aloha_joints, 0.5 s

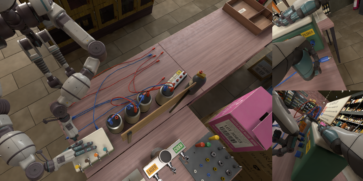R joints 104 20 -71 32 136 -67 -83, 980 -96 110, 9 46 -88, 22 86 47, 33, tips 66 130 91, 38 177 119, 6 190 126. L joints 109 19 -95 87 45 -69 88, 838 -97 51, 2 -14 -99, -99 -11 0, 0, tips 25 -47 133, 28 -65 136, 9 -54 80. Torso joints 412. Base. Camera 1188 134 1184, -30 27 -91, 58 81 4
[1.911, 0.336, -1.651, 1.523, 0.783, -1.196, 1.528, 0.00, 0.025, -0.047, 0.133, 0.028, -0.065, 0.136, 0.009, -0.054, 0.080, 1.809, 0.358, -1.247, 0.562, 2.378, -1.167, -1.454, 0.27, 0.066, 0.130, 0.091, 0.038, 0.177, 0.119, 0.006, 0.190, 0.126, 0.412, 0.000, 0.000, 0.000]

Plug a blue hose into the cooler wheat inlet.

[1.932, 0.346, -1.643, 1.537, 0.807, -1.208, 1.518, 0.00, 0.025, -0.055, 0.130, 0.029, -0.056, 0.131, 0.009, -0.056, 0.079, 1.783, 0.323, -1.234, 0.488, 2.382, -1.184, -1.543, 0.15, 0.067, 0.129, 0.092, 0.039, 0.174, 0.123, 0.009, 0.181, 0.135, 0.411, 0.000, 0.000, 0.000]
